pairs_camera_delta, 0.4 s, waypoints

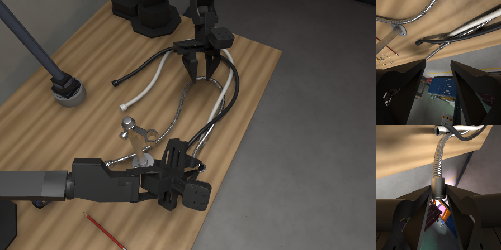R 24 100 646, 62 -4 78, 18 -96 -20, 21. L 38 -128 745, 2 89 46, 88 -23 40, 38. Camera 781, 1 -49 -87

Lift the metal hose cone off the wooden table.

R: position x=-11 y=-13 z=-18 rotation rx=-4.4 ry=+2.2 rz=-15.4 grip=-10 | L: position x=-9 y=+27 z=-27 rotation rx=-9.2 ry=+7.0 rz=+6.4
